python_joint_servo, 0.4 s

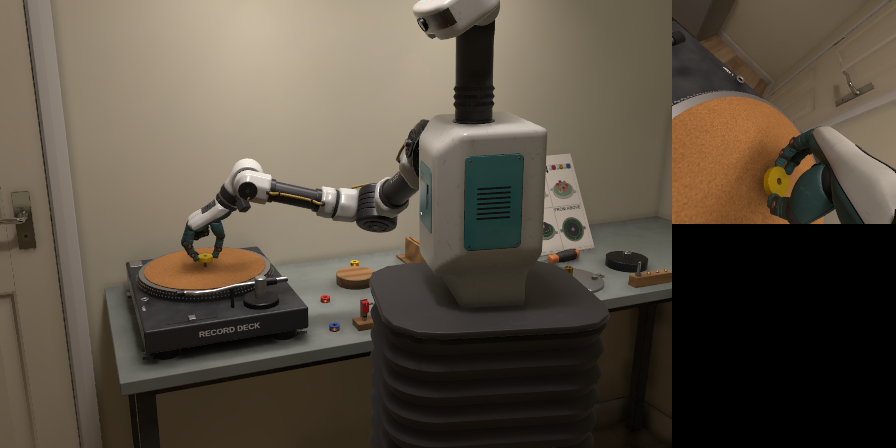R joints 14 53 94 47 -66 -7, 503 -526 138, 5 -18 -98, 99 12 3, 30, tips 14 22 124, 24 67 125, 6 67 125, -10 43 56, -22 41 51. Torso joints 359. Base. Camera 336 1163 716, -9 -95 -29, -100 9 -1
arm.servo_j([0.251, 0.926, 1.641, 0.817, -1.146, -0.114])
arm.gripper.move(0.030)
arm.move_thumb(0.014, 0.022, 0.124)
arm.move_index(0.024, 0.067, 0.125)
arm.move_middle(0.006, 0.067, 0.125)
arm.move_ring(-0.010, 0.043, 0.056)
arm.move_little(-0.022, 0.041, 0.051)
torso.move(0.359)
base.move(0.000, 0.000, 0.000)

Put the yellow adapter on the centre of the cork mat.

arm.servo_j([0.240, 0.901, 1.625, 0.791, -1.125, -0.130])
arm.gripper.move(0.015)
arm.move_thumb(0.015, 0.039, 0.120)
arm.move_index(0.023, 0.060, 0.124)
arm.move_middle(0.006, 0.058, 0.122)
arm.move_little(-0.021, 0.041, 0.051)
